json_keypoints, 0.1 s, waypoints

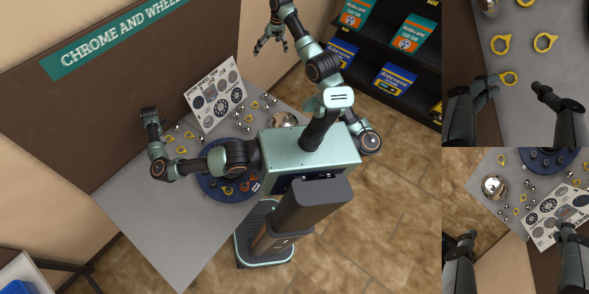R 623 -10 504, 0 0 -100, 0 100 0, 126, tips 0 -75 146, 12 74 147, -12 74 147. L 429 594 117, 0 0 -100, -83 -56 0, 52, tips 0 35 145, 12 -34 147, -12 -34 146. Base. Camera -331 344 1292, 50 -6 -87, -12 -99 0
{"right": {"points": [623.1, -10.1, 624.4, 622.8, -83.4, 504.6, 622.8, 62.7, 504.2], "thumb": [0.0, -74.9, 145.6], "index": [11.5, 73.6, 146.7], "middle": [-11.5, 73.6, 146.7]}, "left": {"points": [429.2, 593.4, 237.1, 399.2, 573.3, 117.0, 459.1, 613.9, 117.1], "thumb": [0.0, 35.5, 144.9], "index": [11.5, -34.2, 146.6], "middle": [-11.5, -33.8, 146.2]}, "base": [0.0, 0.0, 0.000]}

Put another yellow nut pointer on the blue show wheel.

{"right": {"points": [623.5, -10.4, 624.8, 623.3, -83.6, 504.9, 623.3, 62.5, 504.8]}, "left": {"points": [454.8, 573.8, 229.9, 421.1, 564.3, 109.5, 490.5, 586.3, 110.3], "thumb": [0.0, 35.8, 145.0], "index": [11.5, -34.4, 146.1], "middle": [-11.5, -34.2, 146.3]}, "base": [0.2, 0.8, -0.001]}
